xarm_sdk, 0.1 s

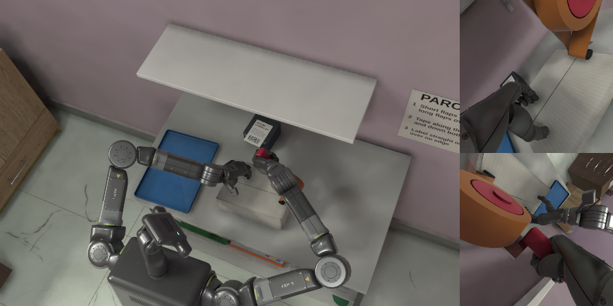R 576 -177 325, 96 15 -25, -27 76 -59, 0, tips 26 64 109, 22 47 81, 9 32 75, -8 26 74, -18 28 73. L 514 -62 119, 0 0 -100, -90 43 0, 60, tips 15 -9 125, 21 -84 125, 4 -85 125, -12 -85 121, -27 -87 109. Base. Camera -232 -532 1856, 42 28 -86, 37 -92 -11
right.set_servo_cartesian([575.8, -176.9, 325.1, -112.7, 50.5, -98.8])
right.set_gripper_position(0)
right.move_thumb(26.1, 63.7, 109.0)
right.move_index(21.8, 46.9, 81.0)
right.move_middle(9.3, 31.9, 75.1)
right.move_ring(-8.1, 26.3, 73.8)
right.move_little(-18.4, 28.3, 72.6)
left.set_servo_cartesian([514.4, -61.7, 119.0, -179.9, 0.1, -115.3])
left.set_gripper_position(531)
left.move_thumb(15.3, -9.3, 124.8)
left.move_index(20.9, -83.9, 125.3)
left.move_middle(4.5, -84.8, 125.3)
left.move_ring(-12.5, -85.2, 121.4)
left.move_little(-27.2, -87.1, 109.4)
base.move(0.0, 0.0, 0.0)

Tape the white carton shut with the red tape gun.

right.set_servo_cartesian([577.0, -164.6, 323.5, -112.9, 50.1, -99.1])
right.move_thumb(29.0, 82.2, 93.2)
right.move_index(21.0, 42.2, 76.6)
right.move_middle(10.6, 32.0, 66.5)
right.move_ring(-8.2, 27.0, 72.3)
right.move_little(-16.0, 27.8, 68.5)
left.set_servo_cartesian([514.7, -61.3, 111.2, -179.9, 0.2, -115.2])
left.set_gripper_position(392)
left.move_thumb(17.4, -14.5, 123.8)
left.move_index(21.0, -84.2, 125.4)
left.move_middle(4.1, -83.1, 125.2)
left.move_ring(-12.6, -85.5, 121.4)
base.move(0.0, -0.1, 0.0)
